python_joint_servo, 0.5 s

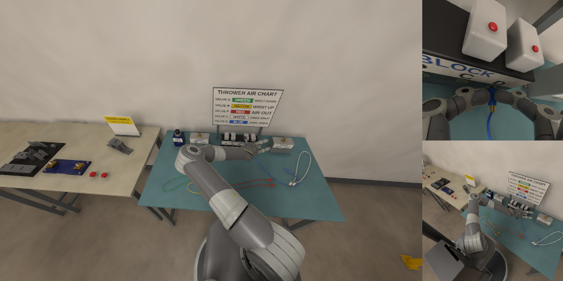R joints -52 87 -59 110 150 35 -37, 722 -79 57, 69 -32 -64, 2 -89 46, 6, tips 0 -16 158, 30 126 155, 0 13 162, -30 125 157. Torso joints 869. Base. Head 6 49. Camera 17 165 916, 66 7 -75, 10 -99 0
arm.servo_j([-0.905, 1.521, -1.037, 1.924, 2.615, 0.613, -0.648])
arm.gripper.move(0.006)
arm.move_thumb(0.000, -0.016, 0.158)
arm.move_index(0.030, 0.126, 0.155)
arm.move_middle(0.000, 0.013, 0.162)
arm.move_ring(-0.030, 0.125, 0.157)
torso.move(0.869)
base.move(0.000, 0.000, 0.000)
head.move(0.102, 0.851)

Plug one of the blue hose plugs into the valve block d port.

arm.servo_j([-0.897, 1.523, -1.040, 1.912, 2.616, 0.609, -0.646])
arm.gripper.move(0.000)
arm.move_thumb(0.000, 0.002, 0.146)
arm.move_index(0.030, 0.127, 0.155)
arm.move_middle(0.000, -0.017, 0.140)
arm.move_ring(-0.030, 0.127, 0.155)
head.move(0.100, 0.851)
